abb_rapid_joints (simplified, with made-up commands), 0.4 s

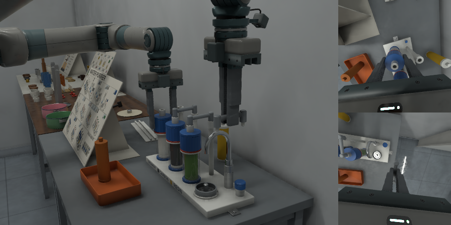R joints 121 25 -125 79 -58 76 24, 694 -196 254, 0 0 -100, 30 -95 0, 10. L joints 91 38 -90 105 91 -90 -13, 596 177 139, 0 0 -100, 99 17 0, 57. Torso joints 635. Base. Camera 477 -868 468, 13 95 -27, 99 -15 -4
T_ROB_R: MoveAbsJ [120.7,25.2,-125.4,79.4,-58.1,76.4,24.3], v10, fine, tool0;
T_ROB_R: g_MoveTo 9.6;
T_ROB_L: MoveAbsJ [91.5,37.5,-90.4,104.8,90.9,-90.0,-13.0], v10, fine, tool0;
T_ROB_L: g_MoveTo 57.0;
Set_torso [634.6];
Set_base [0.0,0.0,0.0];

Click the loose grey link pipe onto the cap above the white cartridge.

T_ROB_R: g_MoveTo 0.3;
T_ROB_L: MoveAbsJ [91.2,37.2,-89.9,104.1,91.2,-90.6,-66.4], v10, fine, tool0;
T_ROB_L: g_MoveTo 47.2;
